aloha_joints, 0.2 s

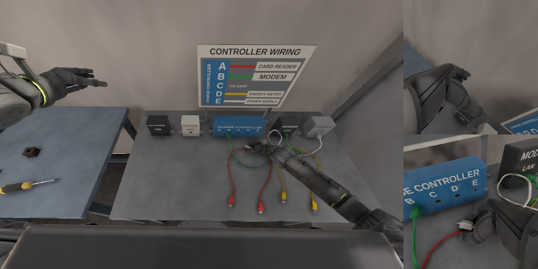R joints 9 49 -38 97 28 -34 95, 499 -240 17, 23 66 -72, 80 -55 -25, 19, tips 13 17 104, 13 61 105, 6 37 62, -9 34 56, -18 32 50. L joints -10 74 29 141 52 -64 121, 468 293 432, 62 -64 -45, -67 -73 11, 81, tips 13 10 103, 18 -89 104, 3 -89 105, -11 -90 102, -24 -88 86. Torso joints 825. Base. Camera 125 2 664, 57 1 -82, 2 -100 0
[-0.173, 1.285, 0.514, 2.461, 0.909, -1.115, 2.112, 1.00, 0.013, 0.010, 0.103, 0.018, -0.089, 0.104, 0.003, -0.089, 0.105, -0.011, -0.090, 0.102, -0.024, -0.088, 0.086, 0.151, 0.854, -0.656, 1.688, 0.481, -0.590, 1.659, 0.24, 0.013, 0.017, 0.104, 0.013, 0.061, 0.105, 0.006, 0.037, 0.062, -0.009, 0.034, 0.056, -0.018, 0.032, 0.050, 0.825, 0.000, 0.000, 0.000]

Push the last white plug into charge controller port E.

[-0.173, 1.286, 0.513, 2.460, 0.909, -1.114, 2.113, 1.00, 0.013, 0.010, 0.103, 0.018, -0.089, 0.104, 0.003, -0.089, 0.105, -0.011, -0.090, 0.102, -0.024, -0.088, 0.086, 0.147, 0.853, -0.655, 1.688, 0.477, -0.588, 1.660, 0.24, 0.013, 0.017, 0.104, 0.013, 0.061, 0.105, 0.006, 0.036, 0.061, -0.009, 0.034, 0.056, -0.017, 0.033, 0.049, 0.825, 0.000, 0.000, 0.000]
